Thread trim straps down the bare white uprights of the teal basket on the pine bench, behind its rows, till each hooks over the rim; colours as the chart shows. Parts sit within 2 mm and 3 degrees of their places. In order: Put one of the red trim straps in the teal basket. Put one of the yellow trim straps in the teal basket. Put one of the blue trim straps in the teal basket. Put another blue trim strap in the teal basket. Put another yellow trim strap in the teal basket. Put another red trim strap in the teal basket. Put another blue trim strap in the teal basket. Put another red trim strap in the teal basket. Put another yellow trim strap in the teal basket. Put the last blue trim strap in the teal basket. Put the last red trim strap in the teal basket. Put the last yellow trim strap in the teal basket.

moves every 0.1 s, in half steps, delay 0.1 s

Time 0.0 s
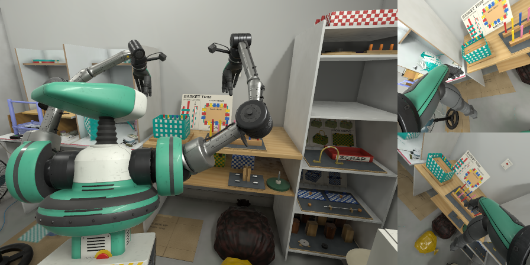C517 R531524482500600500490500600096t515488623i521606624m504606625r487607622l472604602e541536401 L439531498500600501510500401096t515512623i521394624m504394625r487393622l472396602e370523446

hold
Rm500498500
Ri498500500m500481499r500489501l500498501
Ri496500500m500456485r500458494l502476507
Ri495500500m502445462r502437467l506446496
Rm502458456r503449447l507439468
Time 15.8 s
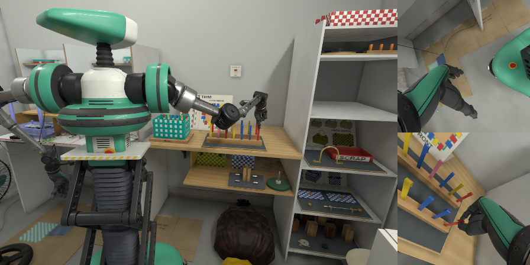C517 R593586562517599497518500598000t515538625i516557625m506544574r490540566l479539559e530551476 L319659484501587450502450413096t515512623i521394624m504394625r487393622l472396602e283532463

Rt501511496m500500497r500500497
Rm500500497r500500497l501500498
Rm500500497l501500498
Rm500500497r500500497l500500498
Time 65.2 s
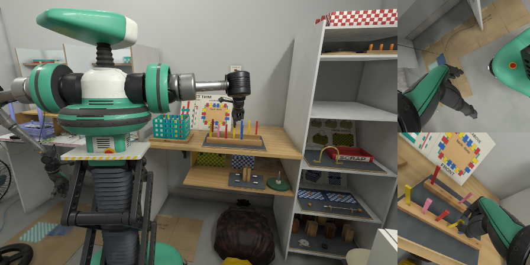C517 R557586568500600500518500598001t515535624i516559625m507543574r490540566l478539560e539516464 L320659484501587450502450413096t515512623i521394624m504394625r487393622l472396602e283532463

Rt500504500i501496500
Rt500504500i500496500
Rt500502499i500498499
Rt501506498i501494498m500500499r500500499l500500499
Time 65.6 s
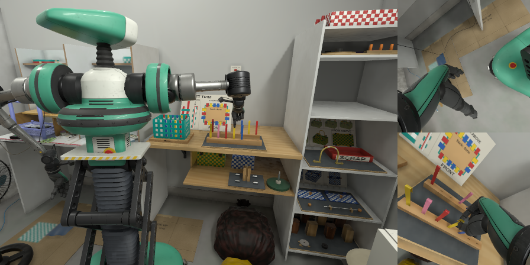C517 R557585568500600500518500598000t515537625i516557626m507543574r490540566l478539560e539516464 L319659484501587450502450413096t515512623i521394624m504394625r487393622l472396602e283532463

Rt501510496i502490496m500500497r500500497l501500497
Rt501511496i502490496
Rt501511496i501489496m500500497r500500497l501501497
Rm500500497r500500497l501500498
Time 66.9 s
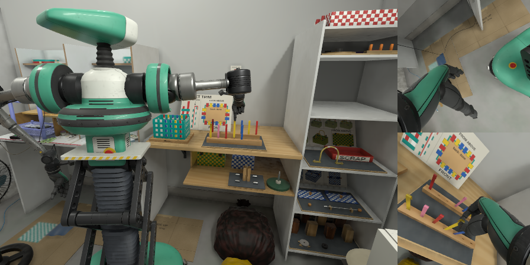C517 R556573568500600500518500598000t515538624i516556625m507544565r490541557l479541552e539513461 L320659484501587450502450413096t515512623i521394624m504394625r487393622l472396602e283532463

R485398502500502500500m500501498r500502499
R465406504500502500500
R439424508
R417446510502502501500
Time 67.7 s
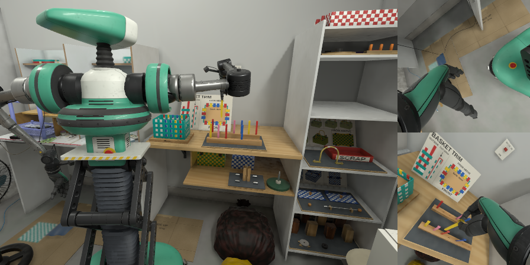C517 R533543571501600502521498598000t515538624i516556625m507546562r490543556l478541551e539514464 L319659484501587450502450413096t515512623i521394624m504394625r487393622l472396602e283532463

R394500513502502501500
R394500513
R394498513
R394500513500502500500e480532572
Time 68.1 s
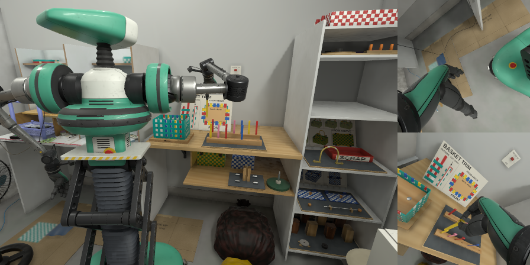C517 R510543574501600503522497597000t515539624i516556625m507546562r490543556l478541551e538521474 L320659484501587450502450413096t515512623i521394624m504394625r487393622l472396602e283532463

R396500514e473530575
R396498514
R394500513502502501500
R394500513
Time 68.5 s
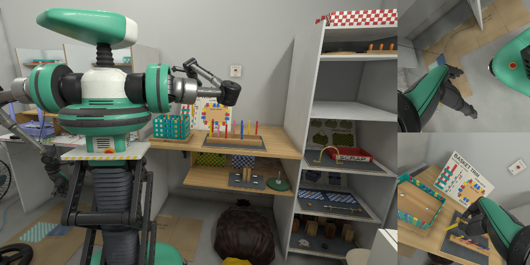C517 R487543577501600503523497597000t515539624i516556625m507546562r490543556l478541551e532528490 L320659484501587450502450413096t515512623i521394624m504394625r487393622l472396602e283532463

R394502513
R394500513500502500500
R394500513
R394500513e429502567
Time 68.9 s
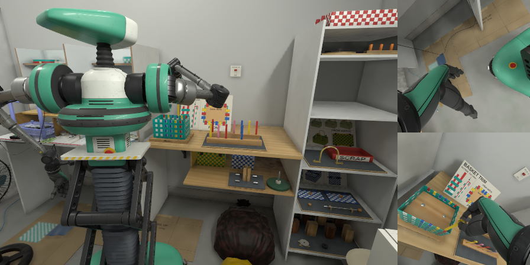C517 R464543580500600504525496597000t515539624i516556625m507546562r490543556l478541551e520533508 L320659484501587450502450413096t515512623i521394624m504394625r487393622l472396602e283532463

R401504513503502499500e434498556
R414506511
R435512507
R458518503
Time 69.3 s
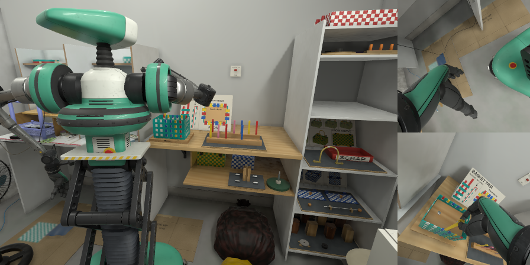C517 R443544583501600504526495596000t515539624i516556625m507546562r490543556l478541551e505533520 L319660484501587450502450413096t515512623i521394624m504394625r487393622l472396602e283532463

R480516502
R495508501
hold
hold
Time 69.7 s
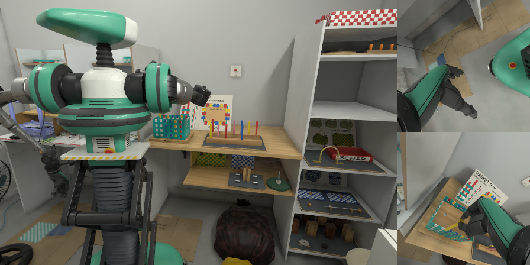C517 R437547583501600505526495596000t515539624i516556625m507546562r490543556l478541551e501534523 L319660484501587450502450413096t515512623i521394624m504394625r487393622l472396602e283532463

hold
hold
R499508497502500501500
R499516495505500503500
R499520497
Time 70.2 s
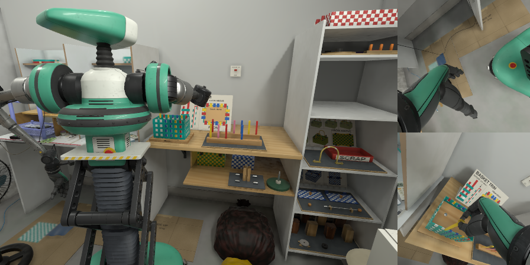C517 R437548583501600505526495596000t515539624i516556625m507546562r490543556l478541551e501535522 L319660484501587450502450413096t515512623i521394624m504394625r487393622l472396602e283532463

R502518501
R501514505
R501510510
R503510511
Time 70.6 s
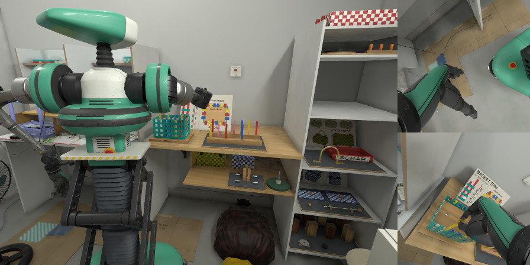C517 R437551583500600507526493596000t515539624i516556625m507546562r490543556l478541551e503537521 L320659484501587450502450413096t515512623i521394624m504394625r487393622l472396602e283532463

R502512508
R501518505
R500526500
R499536495
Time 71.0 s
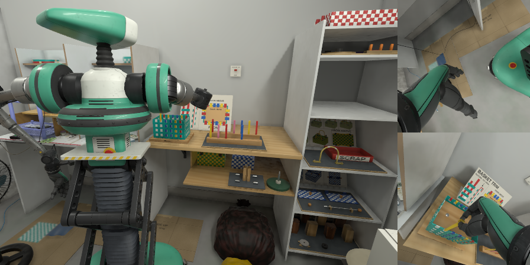C517 R438555585500600507526494596000t515539624i516556625m507546562r490543556l478541551e502538521 L319659484501587450502450413096t515512623i521394624m504394625r487393622l472396602e283532463

R497546493
R499558497e510518487
R501564498
R500562500
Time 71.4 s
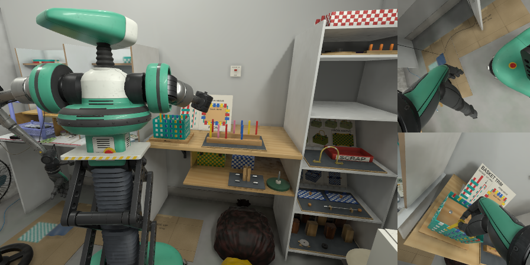C517 R437565584500600507526493596000t515539624i516556625m507546562r490543556l478541551e504542518 L319660484501587450502450413096t515512623i521394624m504394625r487393622l472396602e283532463

R499556502
R501548503
R502538501
R500528500
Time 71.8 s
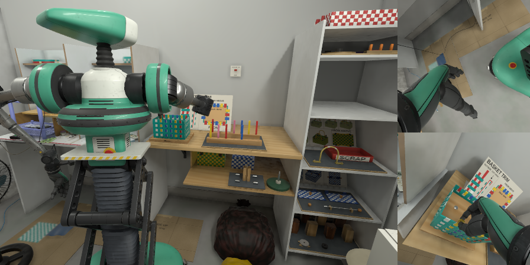C517 R437577585500600507526494596000t515539624i516556625m507546562r490543556l478541551e505547516 L320659484501587450502450413096t515512623i521394624m504394625r487393622l472396602e283532463

R501522503
R501514503
R501508503
R501506503
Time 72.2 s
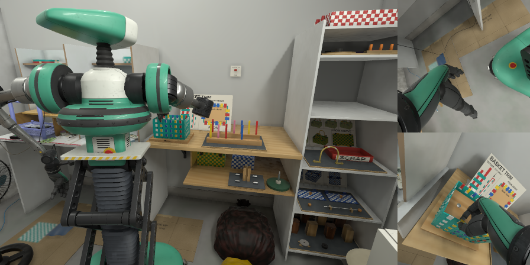C517 R437582585500600507526494596000t515538624i516555625m507545562r490543556l478541551e505549515 L319659484501587450502450413096t515512623i521394624m504394625r487393622l472396602e283532463

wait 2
Rt501505498i501495498
R501502503t499500500i500500501
Rt500499500i500501500
Rt500499500i500502500
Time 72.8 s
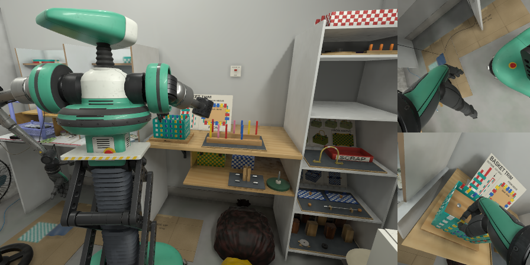C517 R437582585500600507526493596000t515537624i516555625m507545562r490543556l478541551e505549515 L319659484501587450502450413096t515512623i521394624m504394625r487393622l472396602e283532463

Rt501499499i500503499
Rt500498500i499504500
Rt500497500i499504500
Rt500497500
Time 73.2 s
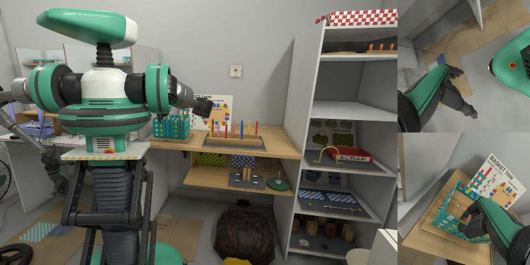C517 R437583586500600507526493596002t515534624i516557625m507545562r490543556l478541551e504549515 L320660484501587450502450413096t515512623i521394624m504394625r487393622l472396602e283532463

Rt501499500i500502500m500500502r500499502l500499501
Ri500502500m500500504r500498504l500499503
Rm500498508r500497505l500499503
Rm500499504r500499506l501499506
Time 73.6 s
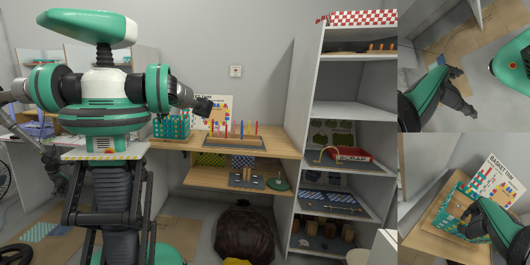C517 R437583586500600507526493596006t515532624i516561625m507545564r490542557l478541552e504549515 L319659484501587450502450413096t515512623i521394624m504394625r487393622l472396602e283532463

R502486501t500499500m499499506l500500504
R503464499m499500505r500500504l500500503
R523450505l500500502e515474502
R554450511498500499500r500500502e534468490
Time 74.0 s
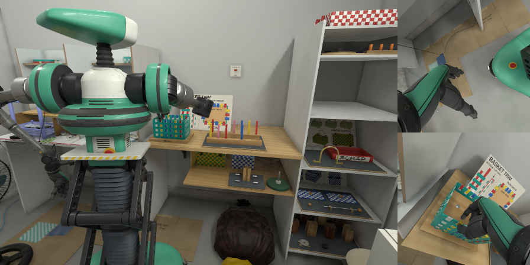C517 R438579586500600507526493596006t515531624i516562625m506543572r490541564l478540557e505548515 L319659484501587450502450413096t515512623i521394624m504394625r487393622l472396602e283532463

R583464517498498499500m500500501e549472473
R599482522497496501500r500500501e556478461
R608496523497496501500l501499501e556480454
R609500524
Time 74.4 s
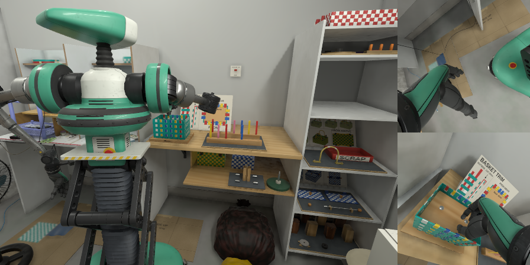C517 R453572589500600506525495597007t515531624i516562625m506544574r490541565l478540559e514542511 L319660484501587450502450413096t515512623i521394624m504394625r487393622l472396602e283532463

R609500524498498499500
R608500523498496499500
R608498523497496501500
R608498523
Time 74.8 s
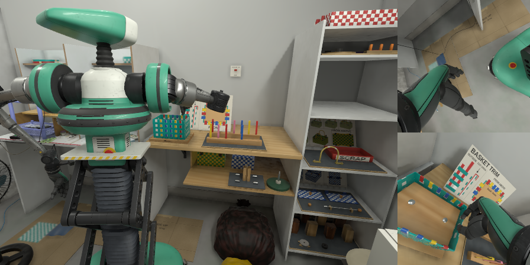C517 R474572593500600504523496597007t515531624i516562625m506543574r490540566l479539560e524538501 L320659484501587450502450413096t515512623i521394624m504394625r487393622l472396602e283532463

R608498526498498499500
R608500523498498499500
R608502523498498499500e513484487
R608504523498498499500
